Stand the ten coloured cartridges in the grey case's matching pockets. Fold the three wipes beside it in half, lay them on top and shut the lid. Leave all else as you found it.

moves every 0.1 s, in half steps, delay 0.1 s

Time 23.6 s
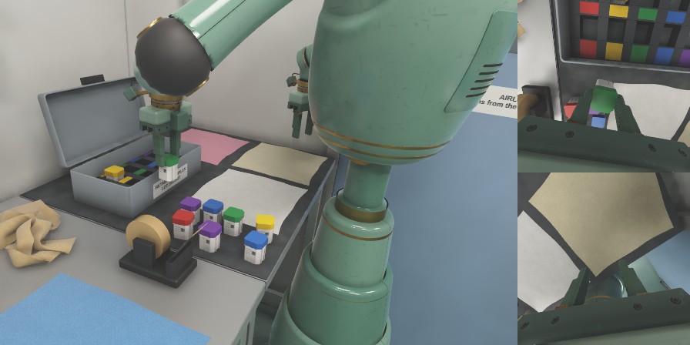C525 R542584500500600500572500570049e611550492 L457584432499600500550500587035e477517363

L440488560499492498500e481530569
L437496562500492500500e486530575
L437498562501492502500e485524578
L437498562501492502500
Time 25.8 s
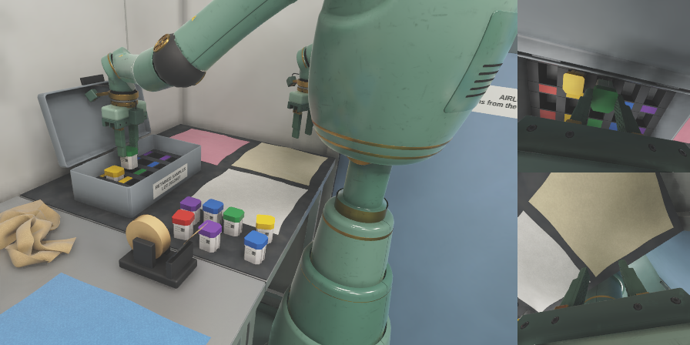C525 R542584500500600500572500570049e611550492 L424595464500600500537500593035e470525411

L502512499
L500510500
L500510500
L500510500
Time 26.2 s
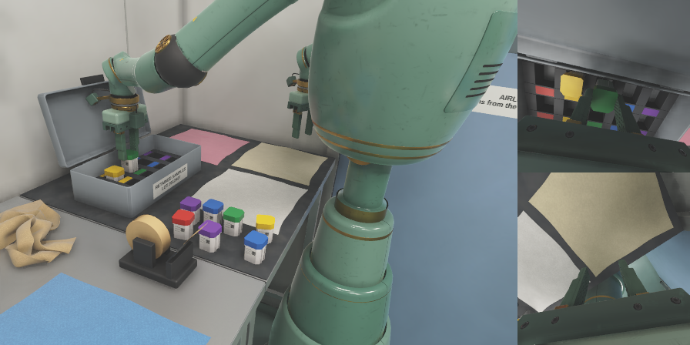C525 R542584500500600500572500570049e611550492 L424597464500600500537500593035e470525412

L502510499
L502510499
L500512500
L500510500
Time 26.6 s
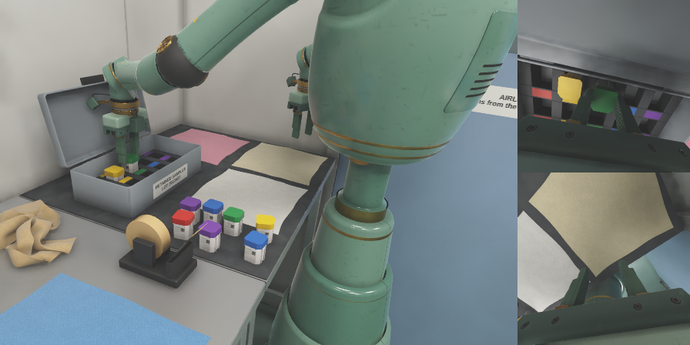C525 R542584500500600500572500570049e611550492 L424600464500600500537500593035e471525413

L500510500
L500510500
L500510500
L501508502
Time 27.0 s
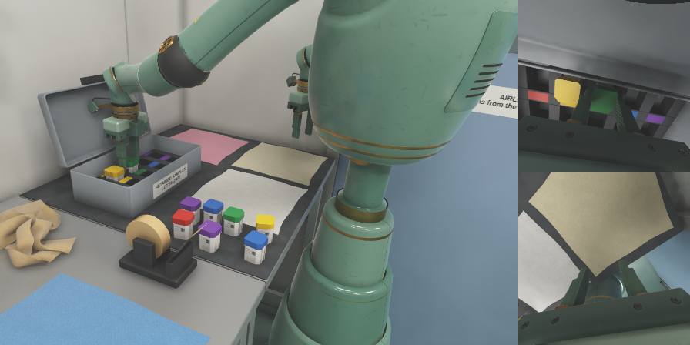C525 R542584500500600500572500570049e611550492 L424603464500600500536500593035e471526414

L501506502
hold
hold
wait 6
L502500499500500500510
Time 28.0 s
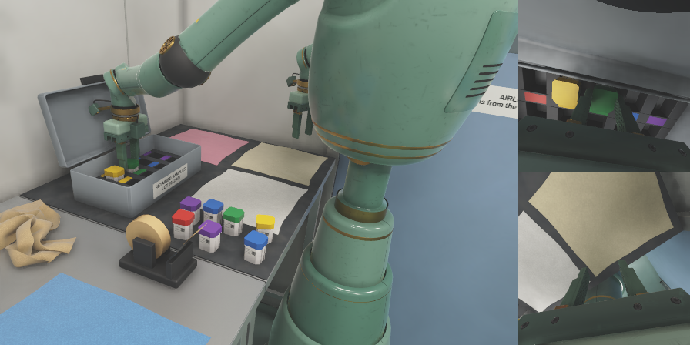C525 R542584500500600500572500570049e611550492 L424604465500600500537500593035e471526415

L502500499500500500508
L500498500
hold
hold
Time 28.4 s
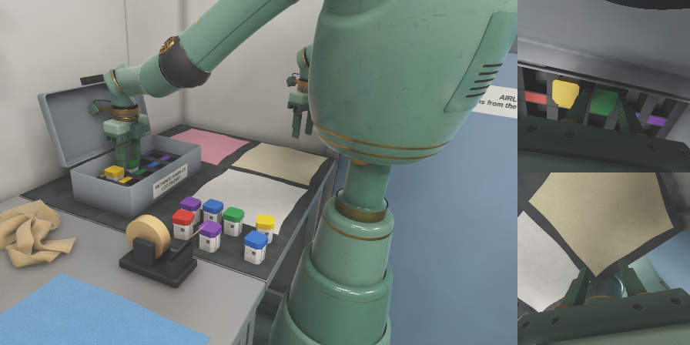C525 R542584500500600500572500570049e611550492 L424604464500600500536500593043e471526415

hold
L500482500
L502462499
L500444497
L505436493
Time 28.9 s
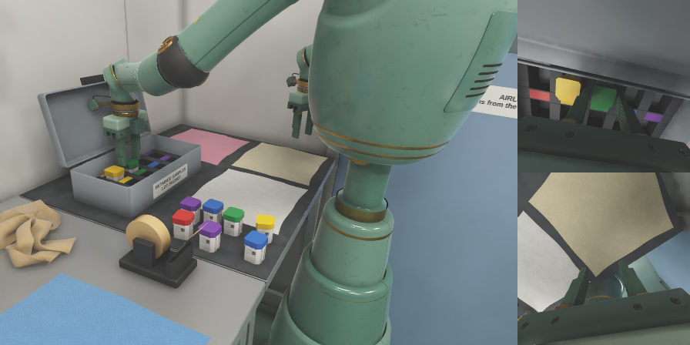C525 R542584500500600500572500570049e611550492 L424600465500600500537500593043e471526413

L520442477500498500500
L535456457499496498500
L547476443500494497500
L552492433
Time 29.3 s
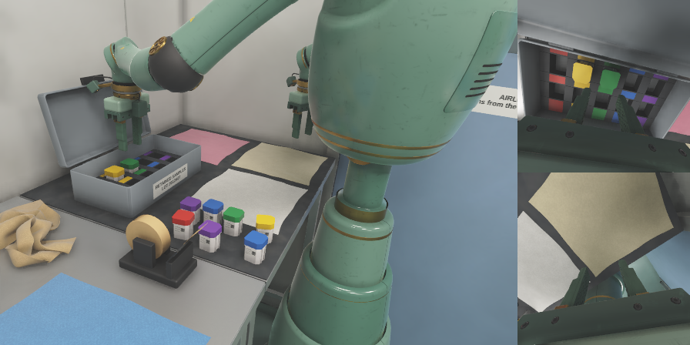C525 R542584500500600500572500570049e611550492 L428588460499600500535501594043e470525401

L553500432499496498500
L555502434499494498500
L555502434500494497500
L556500432500494497500
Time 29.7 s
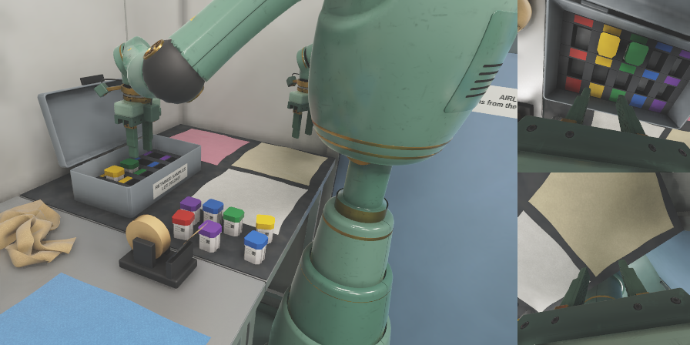C525 R542584500500600500572500570049e611550492 L439586446499600500532500595043e473525382

L555500434
L555502431499496498503
L555502431499494498500
L553500432500494500500e521458433
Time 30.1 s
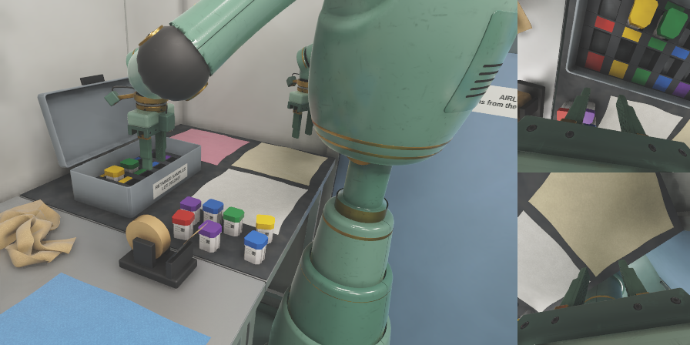C525 R542584500500600500572500570049e611550492 L451587431500600500529500596046e477518365

L552500433500494500500
L552502433499494498500
L553506435499496498500
L551512439500496497500e519454457
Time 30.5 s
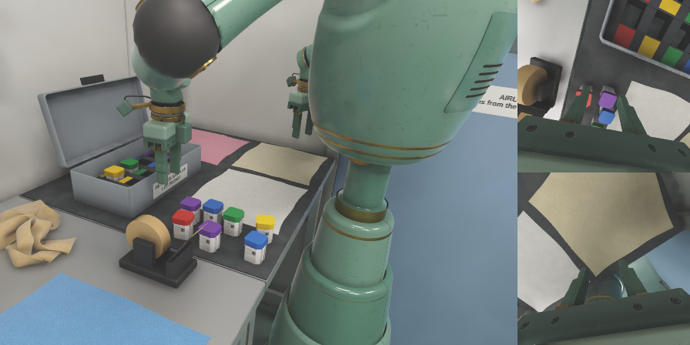C525 R542584500500600500572500570049e611550492 L462587417499600500524500597046e481508351

L536530456e526488475
L520546474500498500500
L510546490
L504536499
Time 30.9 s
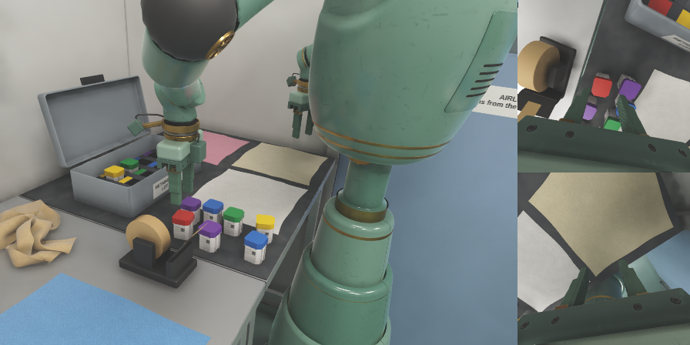C525 R542584500500600500572500570049e611550492 L470593407500600500522500597046e486504345

L500518500
hold
hold
hold
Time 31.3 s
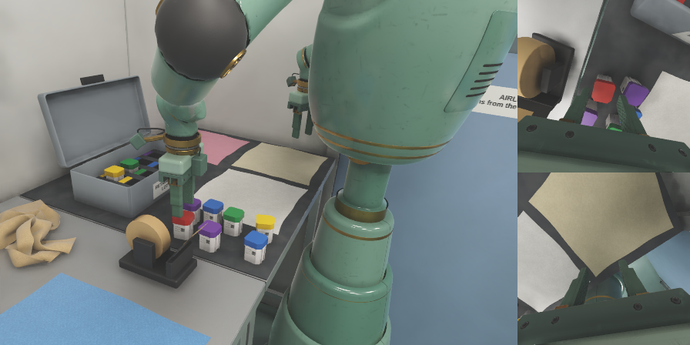C525 R542584500500600500572500570049e611550492 L471598406500600500522500598046e488508346

L500506500
L502514499498502501500
L500522497
L499528498500502500500
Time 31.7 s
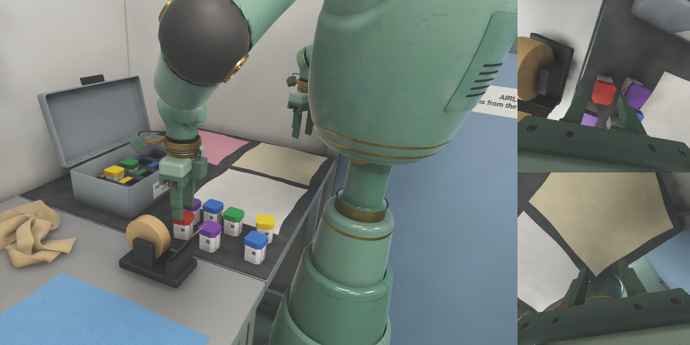C525 R542584500500600500572500570049e611550492 L471600406500600500523500597046e489509346

L500524500
L500514500
L500506500
hold
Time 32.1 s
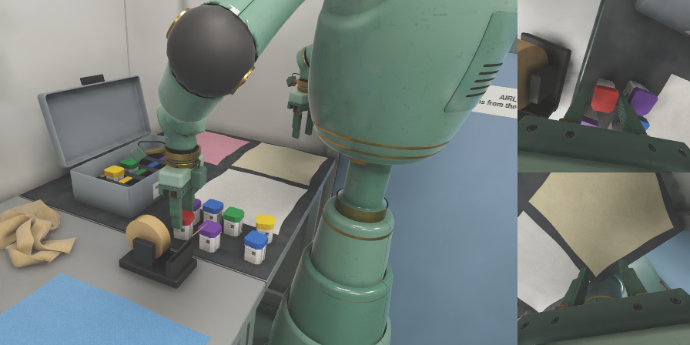C525 R542584500500600500572500570049e611550492 L471605406500600500523500597046e491513347

hold
L502500499500500500485
hold
hold
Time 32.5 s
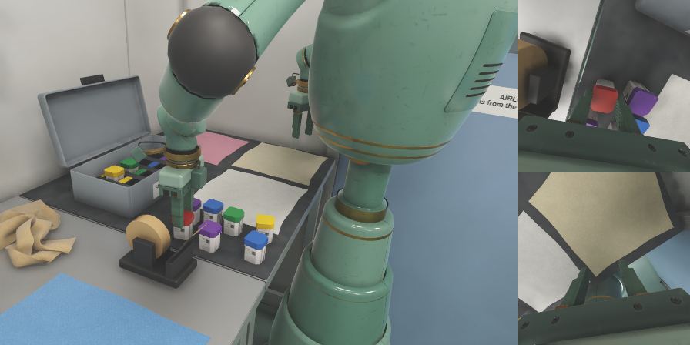C525 R542584500500600500572500570049e611550492 L471605406500600500523500597035e491513347

hold
L500500500500500500494
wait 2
L500480500
L500458500
L500440500
L497430502
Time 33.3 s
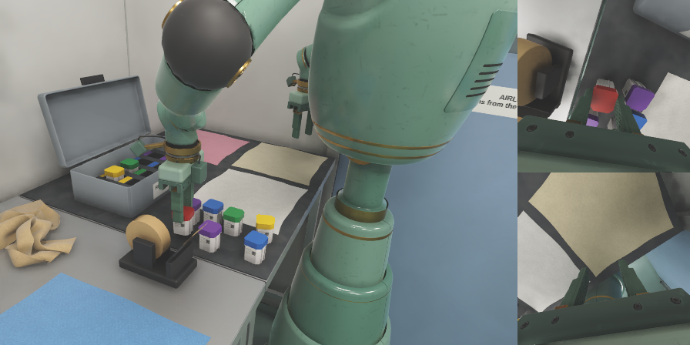C525 R542584500500600500572500570049e611550492 L471600406500600500523500597035e489509346

L477432513499506498500
L454440526499512498500
L437452537500516500500
L428464542500518500500
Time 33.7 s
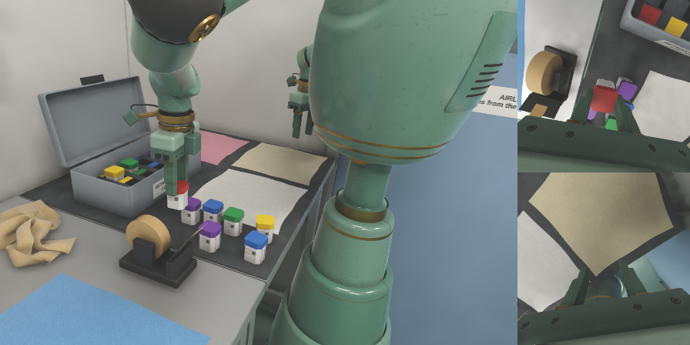C525 R542584500500600500572500570049e611550492 L467588408500600500526500596035e480498346

L425476544500512500500e482536535
L424486545e487550541
L424494545501502502500e486550550
L422496546e485548558
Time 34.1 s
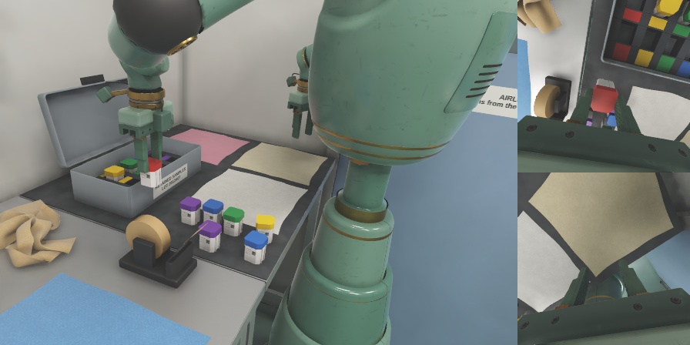C525 R542584500500600500572500569049e611550492 L450581418500600499536500593035e475505354

L422498546
L422500546
L421500545
L422502544
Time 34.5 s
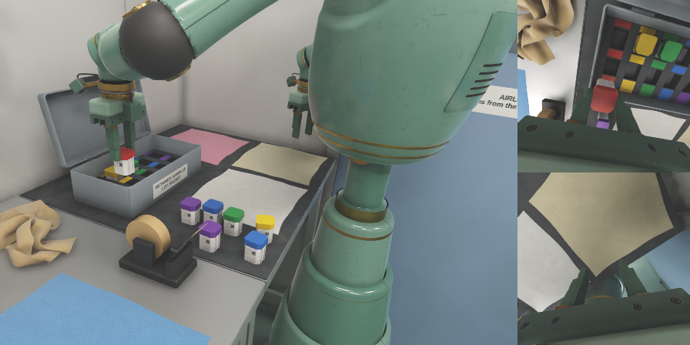C525 R542584500500600500572500570049e611550492 L432580428501600500537500593035e471514368

L424510542
L431522539
L459540525
L485556510500500503500
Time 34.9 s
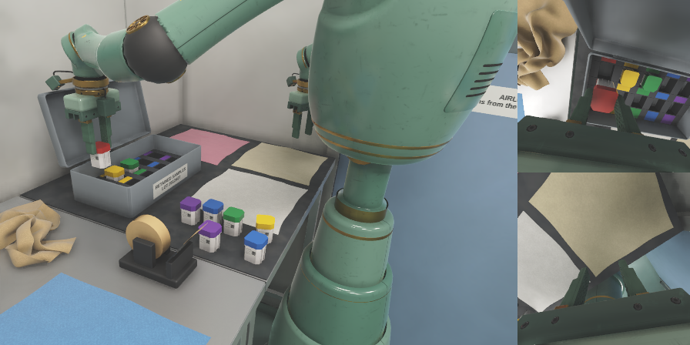C525 R542584500500600500572500570049e611550492 L418582436501600500536499593035e466518387

L497554500
L502542496
L502524496
L500508497
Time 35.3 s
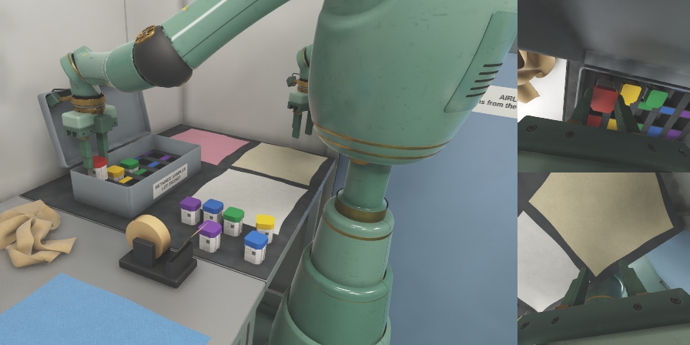C525 R542584500500600500572500570049e611550492 L414593439500600500537500593035e467522393

hold
hold
hold
L500502500
L499506498
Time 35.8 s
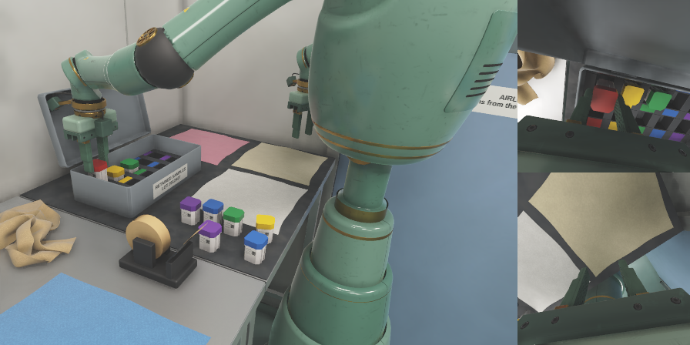C525 R542584500500600500572500570049e611550492 L414594438500600500536500593035e468522393

L499508498
L502510499
L502510499
L500510500
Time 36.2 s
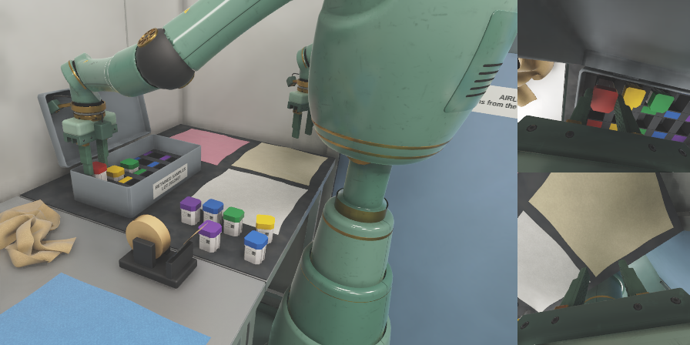C525 R542584500500600500572500570049e611550492 L414596438500600500536500593035e468522394

L500510500
L502510499
L502512499
L500510500
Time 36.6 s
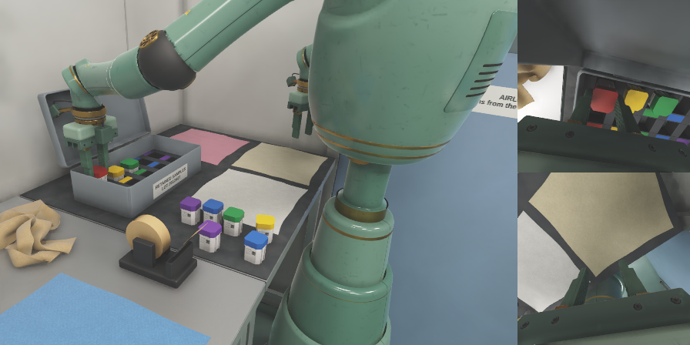C525 R542584500500600500572500570049e611550492 L414598438500600500536500593035e468523395

L500510500
L500510500
L500510500
L500510500
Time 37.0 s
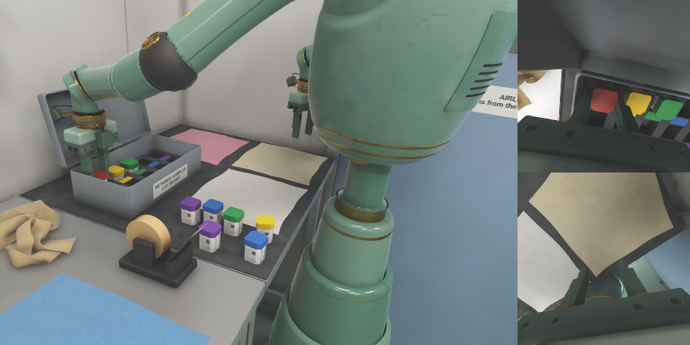C525 R542584500500600500572500570049e611550492 L414601438500600500536500593035e469524397

L500510500
L502508499
L501506502
L501504502
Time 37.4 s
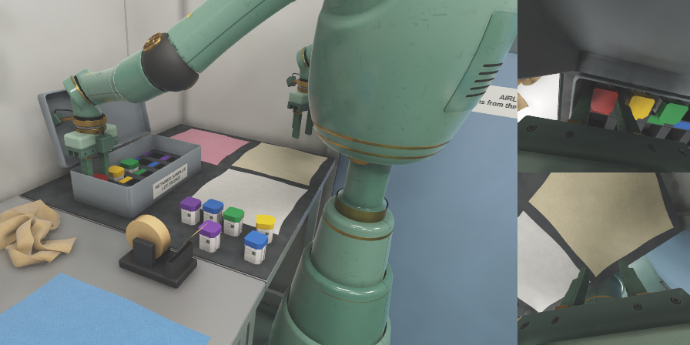C525 R542584500500600500572500570049e611550492 L414603438500600500536500593035e469524398

hold
hold
L500500500500500500500
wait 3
L500500500500500500510
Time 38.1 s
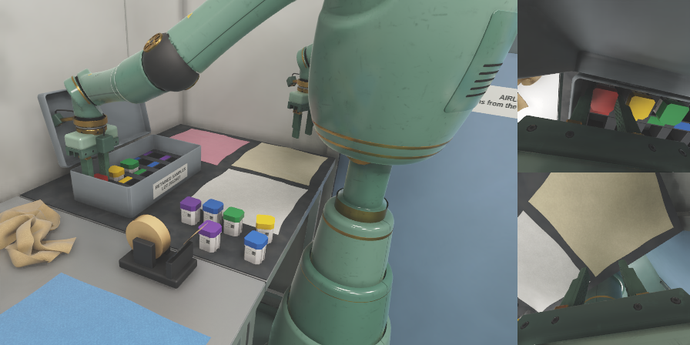C525 R542584500500600500572500570049e611550492 L414604438500600499536501593035e469524398

L500500500500500500506
hold
hold
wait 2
L500480500
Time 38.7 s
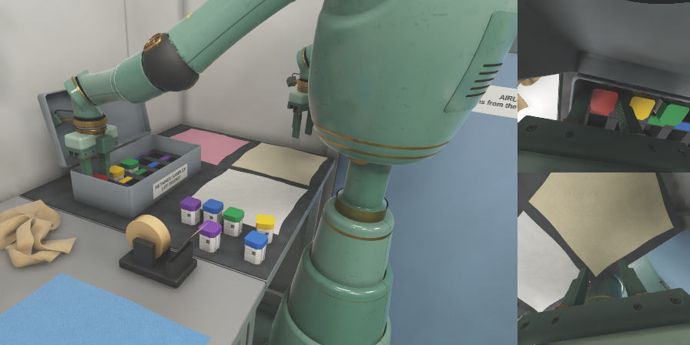C525 R542584500500600500572500570049e611550492 L414604438500600499536501593041e469524399

L502460499
L503444498
L509434495
L533442490502500499500
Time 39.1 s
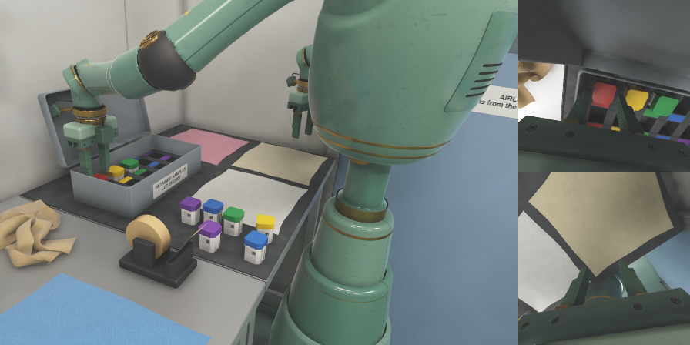C525 R542584500500600500572500570049e611550492 L414596438499600499536501593041e468523394

L561458480
L579478474
L587494472500500497503
L589500473
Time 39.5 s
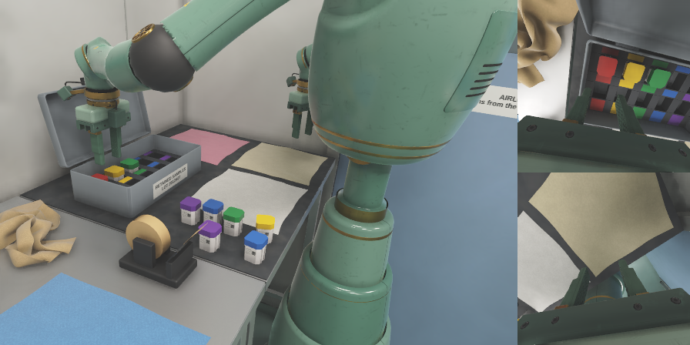C525 R542584500500600500572500570049e611550492 L425587434499600500537500593041e470520379

L589500473
L589502473
L589502470
L589500470
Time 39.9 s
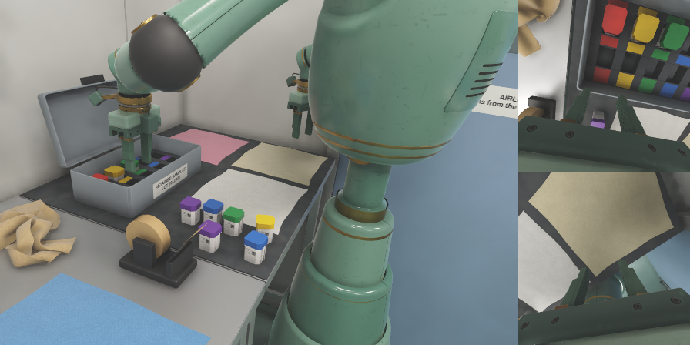C525 R542584500500600500572500570049e611550492 L444587429499600500537500593044e475516365

L589500473500500497503e521480455
L589504473
L581512474
L562530482
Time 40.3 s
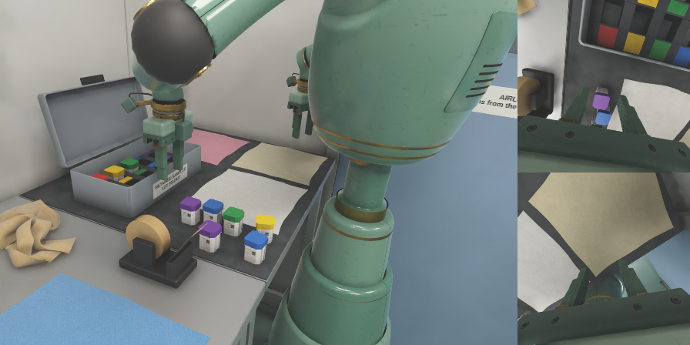C525 R542584500500600500572500570049e611550492 L463587423500600500537500593047e479511355

L537548489500500500500
L518548496
L504538499
L500520500
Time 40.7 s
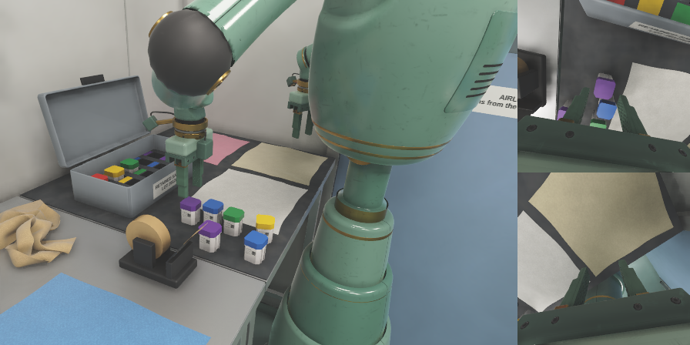C525 R542584500500600500572500570049e611550492 L472596420500600500537500593047e484515354

hold
hold
hold
hold
L500506500
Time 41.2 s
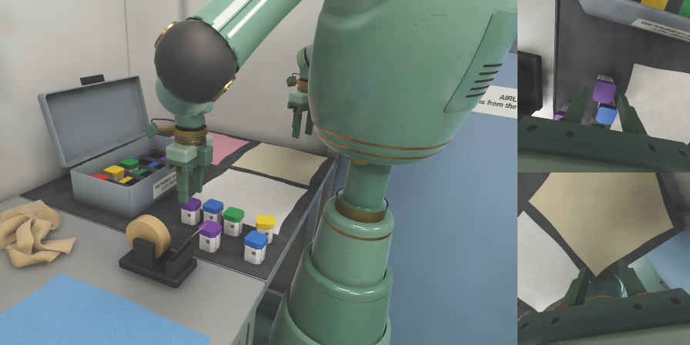C525 R542584500500600500572500570049e611550492 L472598420500600500537500593047e485517354

L500514500
L500520500
L500524500
L501522502
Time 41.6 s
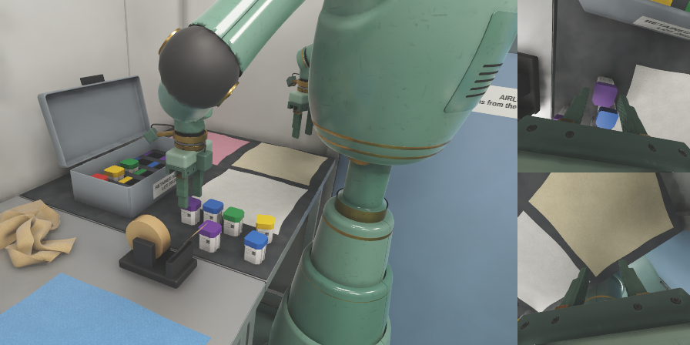C525 R542584500500600500572500570049e611550492 L472602420500600500537500593047e486518355

L501514502
L500506500
hold
hold
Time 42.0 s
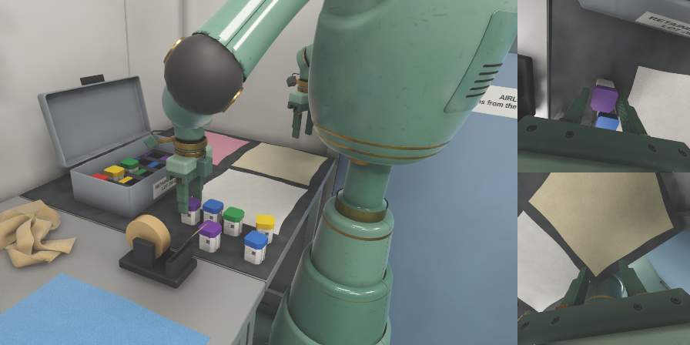C525 R542584500500600500572500570049e611550492 L472605420500600500537500593047e488520356

L500500500500500500484
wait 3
L502500499500500500495
hold
hold
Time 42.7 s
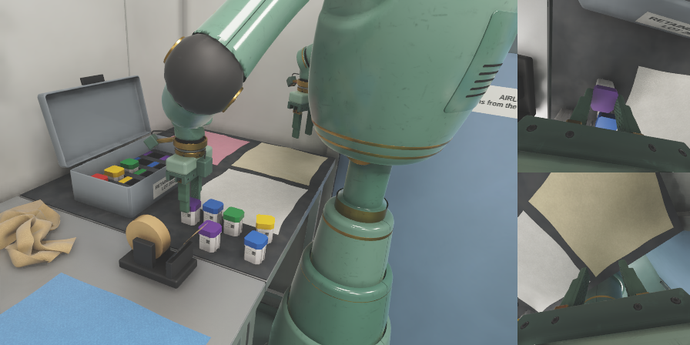C525 R542584500500600500572500570049e611550492 L472605420500600500537500593035e488520356

hold
L500480500
L500460500
L500442500
L500428500
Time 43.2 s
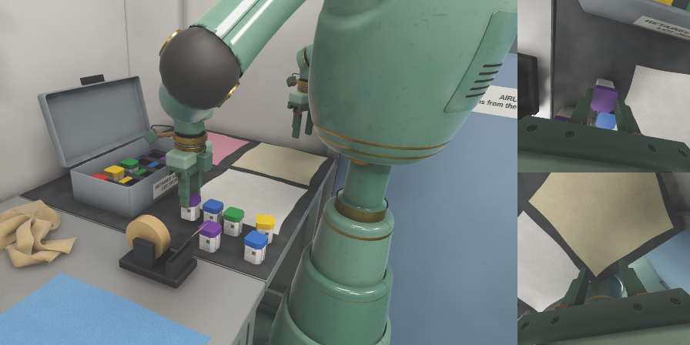C525 R542584500500600500572500570049e611550492 L472600420500600500537500593035e486518355

L500418503e471454490
L496420511
L487442538
L475470565
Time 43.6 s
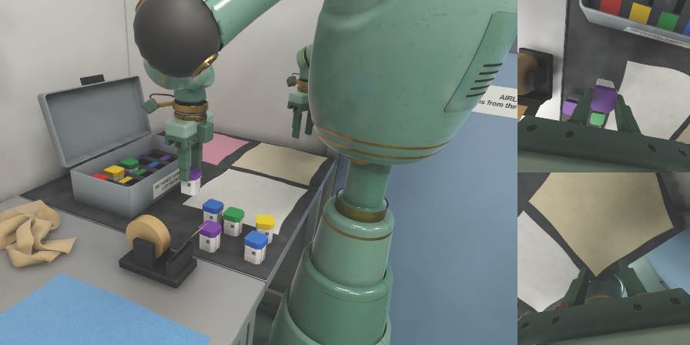C525 R542584500500600500572500570049e611550492 L472584421500600501537499593035e480508352

L471488582
L469496586
L469498586
L470498585
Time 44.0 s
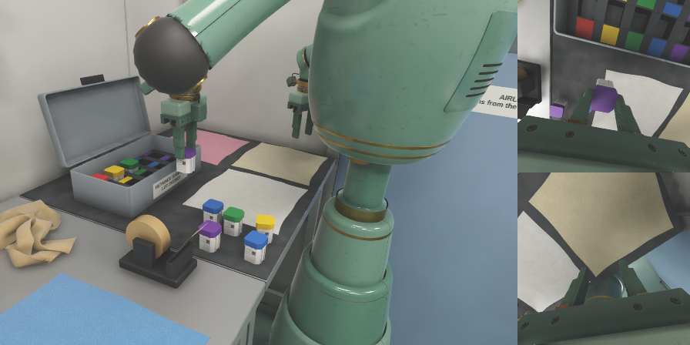C525 R542584500500600500572500570049e611550492 L467580435501600500537500593035e476518366

L470500585e493538587
L470500585e497532589
L470500585e494522589
L470500585e494514589
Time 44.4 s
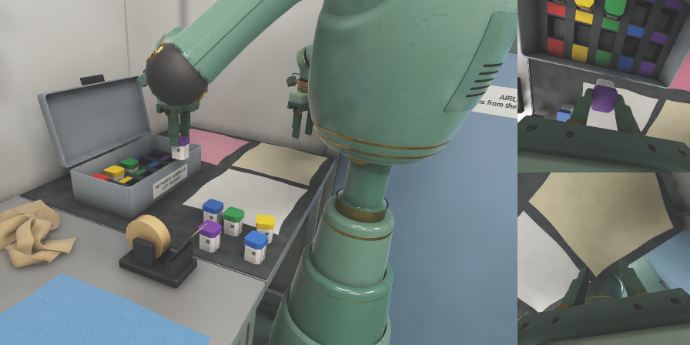C525 R542584500500600500572500570049e611549492 L459580456501600500537500593035e474527385

L471500582e497508589
L471500582e500502590
L471510579
L475524571
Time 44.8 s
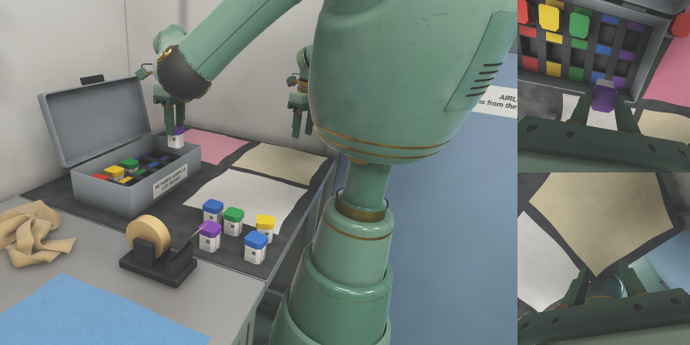C525 R542584500500600500572500570049e611549492 L452580474501600500537500593035e473528406

L484544544
L494558515
L500554500
L502540496
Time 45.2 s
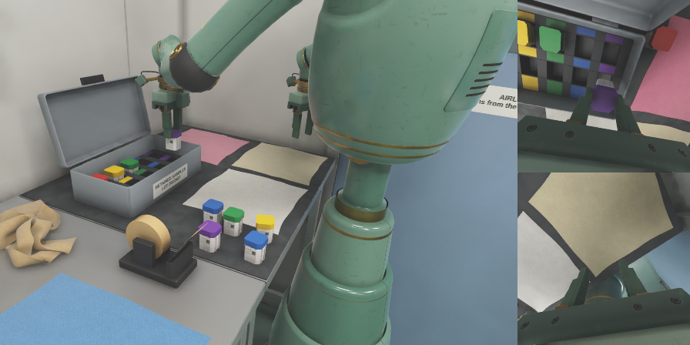C525 R542584500500600500572500570049e611549492 L448589485501600500537500593035e475528418

L500522497
hold
hold
L500500497
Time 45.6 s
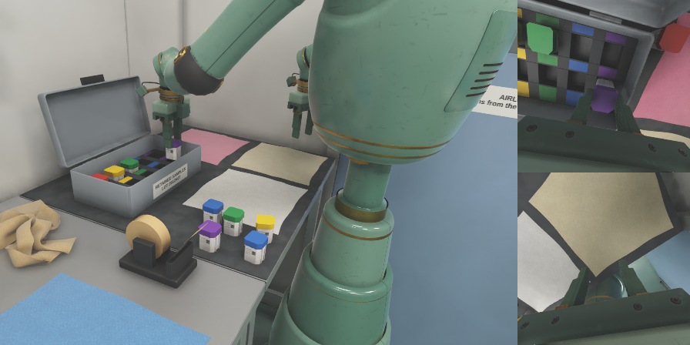C525 R542584500500600500572500570049e611549492 L449594485500600500537500593035e477530419

hold
hold
hold
L503504500
L504506499
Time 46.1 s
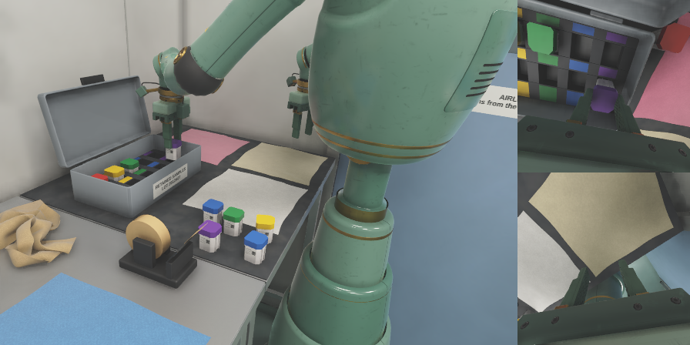C525 R542584500500600500572500570049e611549492 L449595484500600500537499593035e477530418

L504508499498500501500
L503510500
L503510500
L502510499
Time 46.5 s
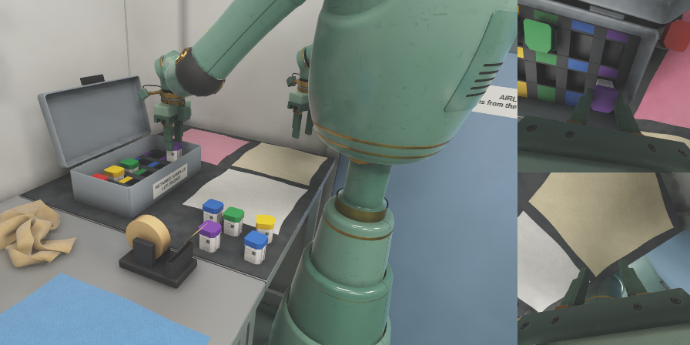C525 R542584500500600500572500570049e611549492 L449597484500600500537500593035e477530419

L502512499
L500510500
L500510500
L500510500
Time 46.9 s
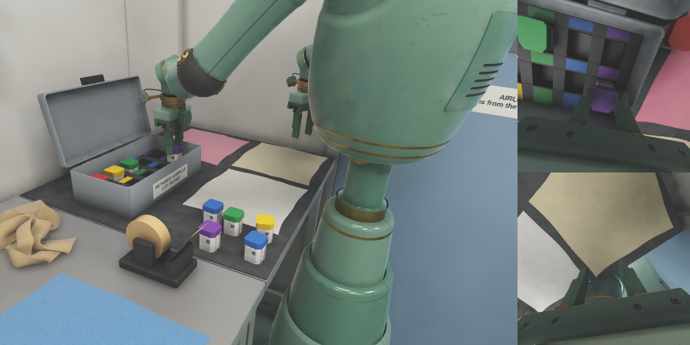C525 R542584500500600500572500570049e611549492 L449599484500600500537500593035e478530420

L500510500
L500510500
L500510500
L502510499
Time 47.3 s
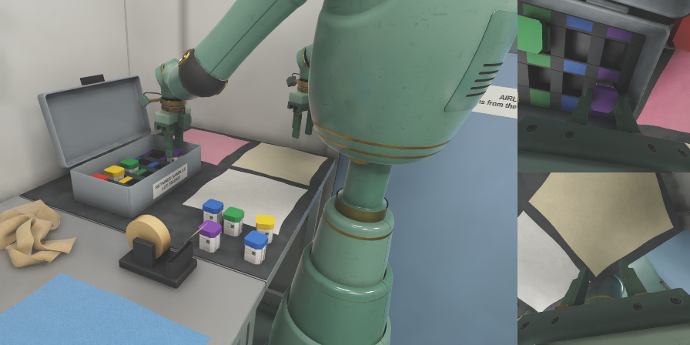C525 R542584500500600500572500570049e611549492 L449602484500600500537500593035e479531420

L502508499
L500506500
L500504500
hold
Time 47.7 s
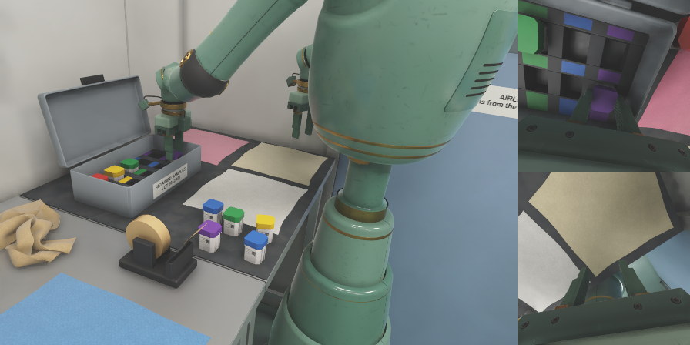C525 R542584500500600500572500570049e611549492 L449604484500600500537500593035e479531421

hold
L502500499500500500510
L502500499500500500506
hold
hold
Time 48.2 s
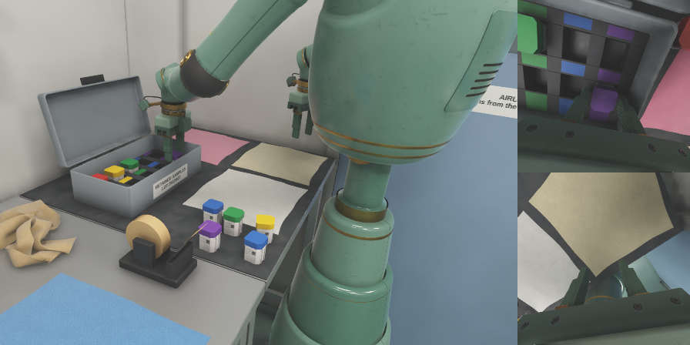C525 R542584500500600500572500570049e611549492 L449604484500600500537500593045e479531421

hold
hold
L500480500
L500458500
L500440497
